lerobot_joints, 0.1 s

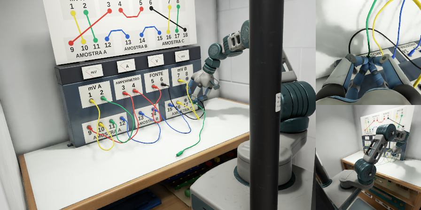R joints 77 -54 34 80 -35 42 -34, 633 -230 93, 45 27 -85, 65 56 51, 4, tips 0 -13 157, 13 0 158, 0 10 156, -9 0 157. Torso joints 582. Base. Camera -341 549 441, 83 -49 -28, -53 -84 -10
{"j1.pos": 77.4, "j2.pos": -53.8, "j3.pos": 33.7, "j4.pos": 79.7, "j5.pos": -34.6, "j6.pos": 41.6, "j7.pos": -34.4, "grip.pos": 2, "thumb_x.pos": 0.0, "thumb_y.pos": -13.1, "thumb_z.pos": 157.2, "index_x.pos": 12.8, "index_y.pos": 0.0, "index_z.pos": 157.5, "middle_x.pos": 0.0, "middle_y.pos": 9.9, "middle_z.pos": 156.4, "ring_x.pos": -9.0, "ring_y.pos": 0.0, "ring_z.pos": 156.6, "t1.pos": 581.6, "forward.pos": 0.0, "left.pos": 0.0, "turn_left.pos": 0.0}

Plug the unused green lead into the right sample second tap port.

{"j1.pos": 74.9, "j2.pos": -51.3, "j3.pos": 35.6, "j4.pos": 76.4, "j5.pos": -35.1, "j6.pos": 43.2, "j7.pos": -34.0, "grip.pos": 0, "thumb_x.pos": 0.0, "thumb_y.pos": -1.9, "thumb_z.pos": 151.6, "index_x.pos": -4.7, "index_y.pos": 0.0, "index_z.pos": 147.8, "middle_x.pos": 0.0, "middle_y.pos": -4.9, "middle_z.pos": 148.1, "ring_x.pos": 6.0, "ring_y.pos": 0.0, "ring_z.pos": 148.0, "t1.pos": 581.6, "forward.pos": 0.0, "left.pos": 0.0, "turn_left.pos": 0.0}
